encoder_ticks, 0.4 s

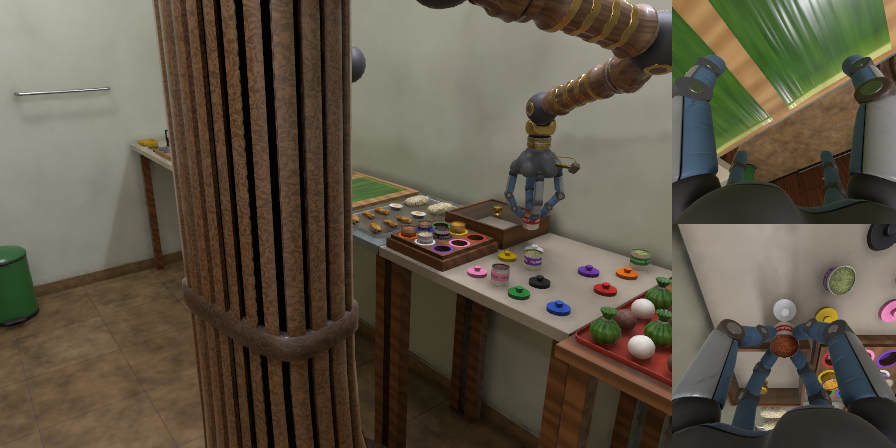R joints 36 76 -112 89 75 -68 -66, 690 -157 115, 1 0 -100, -57 82 -1, 36, tips 0 -29 179, 30 0 179, 0 27 179, -26 -1 178. L joints 9 67 87 67 -67 -84 13, 617 736 164, 0 0 -100, 0 -100 0, 195, tips 0 110 179, 110 0 179, 0 -110 179, -110 0 179. Torso joints 526. Base. Camera -667 -751 581, 67 67 -34, 70 -71 -2
2457,2915,774,3066,2898,1271,1299,36,0,-29,179,30,0,179,0,27,179,-26,-1,178,2150,2806,3033,2815,1287,1091,2197,195,0,110,179,110,0,179,0,-110,179,-110,0,179,526,0,0,2048

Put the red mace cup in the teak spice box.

2420,2913,766,3178,2860,1245,1451,22,0,-14,172,10,-1,169,1,4,167,-7,0,168,2150,2805,3033,2814,1287,1092,2198,195,0,110,179,110,0,179,0,-110,179,-110,0,179,527,0,0,2048
